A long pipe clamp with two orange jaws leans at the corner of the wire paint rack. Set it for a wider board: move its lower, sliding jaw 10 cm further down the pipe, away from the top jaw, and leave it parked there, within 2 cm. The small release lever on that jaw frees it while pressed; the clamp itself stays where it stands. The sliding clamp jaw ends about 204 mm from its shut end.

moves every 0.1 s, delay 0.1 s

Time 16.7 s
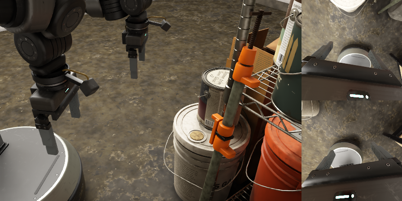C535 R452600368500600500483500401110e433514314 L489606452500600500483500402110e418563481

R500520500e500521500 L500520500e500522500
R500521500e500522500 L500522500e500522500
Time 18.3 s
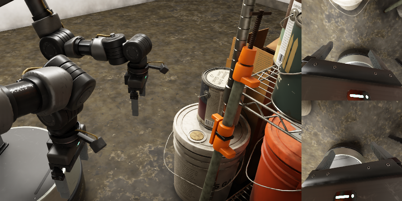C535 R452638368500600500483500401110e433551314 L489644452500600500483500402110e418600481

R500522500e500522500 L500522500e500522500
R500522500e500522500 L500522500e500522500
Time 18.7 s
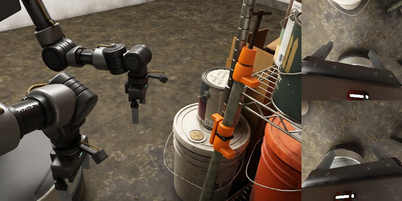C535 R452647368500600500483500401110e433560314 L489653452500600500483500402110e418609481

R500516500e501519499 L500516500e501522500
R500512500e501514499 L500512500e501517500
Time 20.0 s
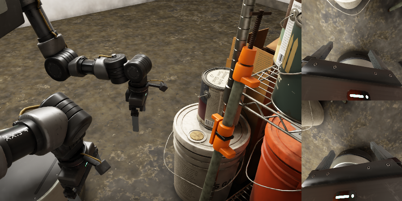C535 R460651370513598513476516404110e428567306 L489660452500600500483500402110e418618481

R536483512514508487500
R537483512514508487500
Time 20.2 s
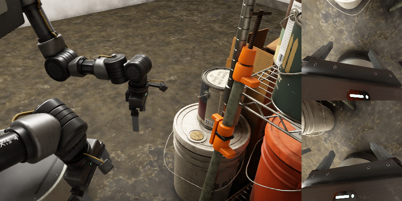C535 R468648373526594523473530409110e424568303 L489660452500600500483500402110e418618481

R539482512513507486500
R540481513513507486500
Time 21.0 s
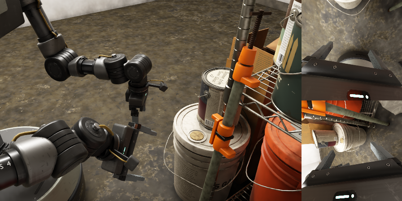C535 R500632383563564544474570434110e417576303 L489660452500600500483500402110e418618481

R536481511513508486500e501518516
R534482510514508486500
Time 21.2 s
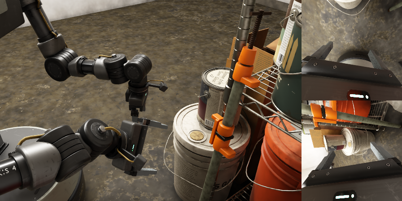C535 R507628385571554545478578442110e417580305 L489660452500600500483500402110e418618481

R531483509514507486500
R528484508514507486500
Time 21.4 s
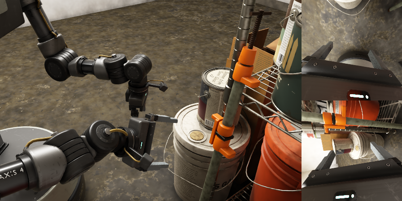C535 R514625387578543546482585450110e418583309 L489660452500600500483500402110e418618481

R525485507513508486500
R520487506512508487500
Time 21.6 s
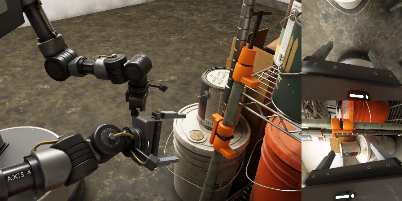C535 R520621388584531546489591459110e418588313 L489660452500600500483500402110e418618481

R512492504508505491500
R505497502504502496500
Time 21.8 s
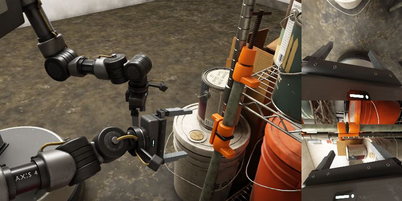C535 R525619390588519543495595468110e417592318 L489660452500600500483500402110e418618481

hold
hold
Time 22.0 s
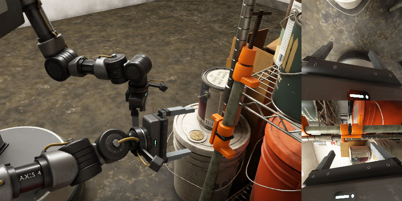C535 R526618390590515542498596471110e417593320 L489660452500600500483500402110e418618481

hold
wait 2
R500500501
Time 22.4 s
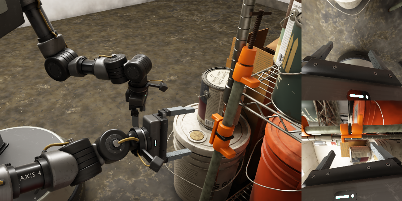C535 R526618390590515542498596471110e417594320 L489660452500600500483500402110e418618481

hold
R500500501
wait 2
R510503503500498500500
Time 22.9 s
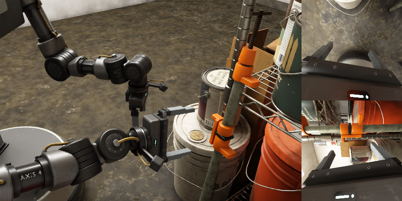C535 R526618390590515542498596471110e417594320 L489660452500600500483500402110e418618481

R521506506500495501500
R528508507500494501500e524490516
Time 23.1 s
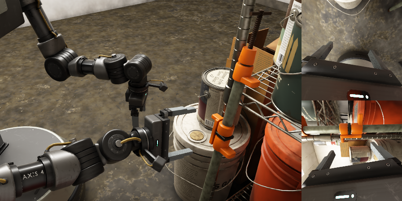C535 R527618391589515543498596471110e418594321 L489660452500600500483500402110e418618481

R527508507500495501500
R522506507500497500500
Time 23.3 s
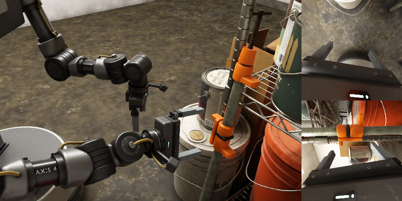C535 R533620392587515546498596471110e423592324 L489660452500600500483500402110e418618481

R517503507
R512502506
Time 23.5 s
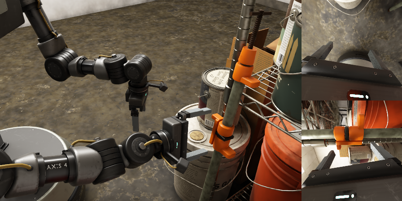C535 R538622394586515549499596471110e427591328 L489660452500600500483500402110e418618481

R508501505
hold
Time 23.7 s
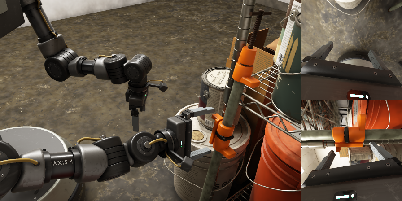C535 R541622395586515549499596471110e429590331 L489660452500600500483500402110e418618481

hold
R500500500
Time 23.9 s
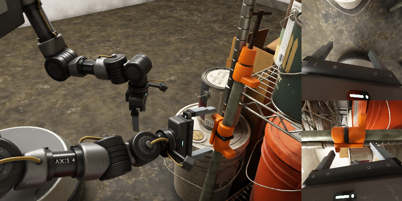C535 R541622396586515549499596471110e429590333 L489660452500600500483500402110e418618481

R500500500500500500492
hold
hold
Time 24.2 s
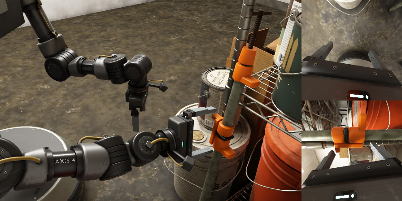C535 R541622396586515549499596471109e429590333 L489660452500600500483500402110e418618481

R500500500500500500492
hold
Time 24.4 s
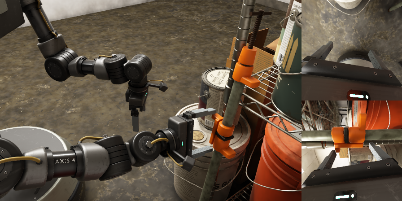C535 R541622396586515549499596471096e429590333 L489660452500600500483500402110e418618481

R500501500500500501492
hold
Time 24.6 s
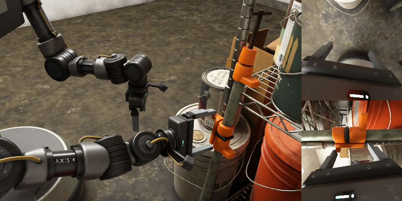C535 R541622396586515549500596471094e429590333 L489660452500600500483500402110e418618481

R500503499499500501492
hold
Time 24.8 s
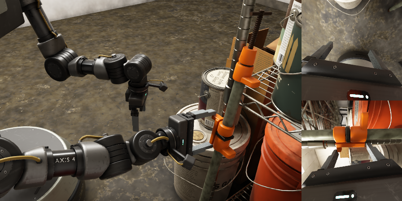C535 R541621396586515549500596472080e430590333 L489660452500600500483500402110e418618481

R500505498499500501492
R500505498500500501500
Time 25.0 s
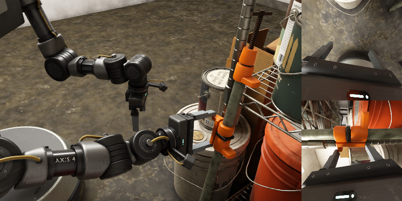C535 R541621396586515549500596471076e430590333 L489660452500600500483500402110e418618481

R500502499500500501492
hold
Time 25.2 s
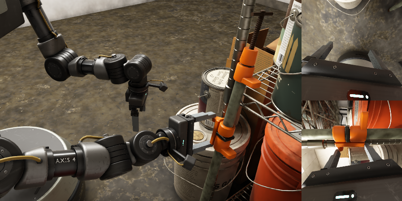C535 R541621396586515549500596471073e430590333 L489660452500600500483500402110e418618481

hold
hold
R499502499500500501492
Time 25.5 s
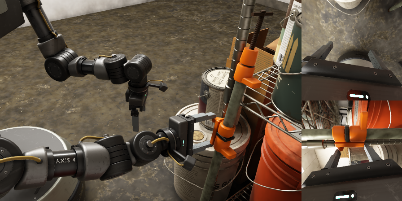C535 R542621396586515549500596471073e430590333 L489660452500600500483500402110e418618481

hold
hold
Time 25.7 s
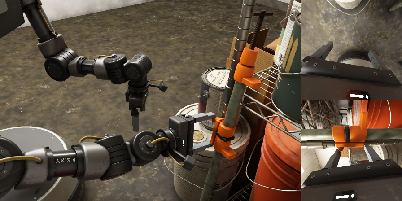C535 R541621396586515550500596471073e430590333 L489660452500600500483500402110e418618481

R499508499
R498516498
R496527497
